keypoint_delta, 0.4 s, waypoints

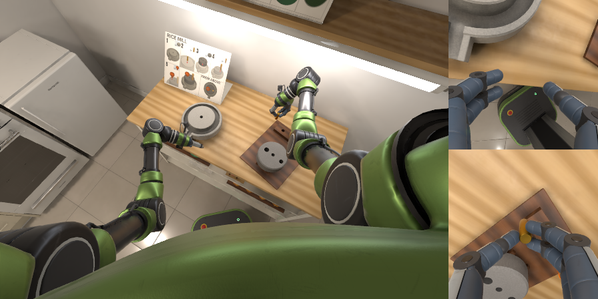R 283 803 564, 0 100 0, 97 0 24, 6, tips 0 -12 145, 12 11 147, -12 10 146. L -144 833 398, 40 89 21, 87 -29 -40, 50, tips 0 34 146, 12 -33 146, -12 -33 146. Base. Camera 947, 0 91 41, 100 0 0

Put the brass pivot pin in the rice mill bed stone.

R339482533504500510493500492t500505498i500496498m500496499 L500500500503498498495501501t500500500i500500500m500500500
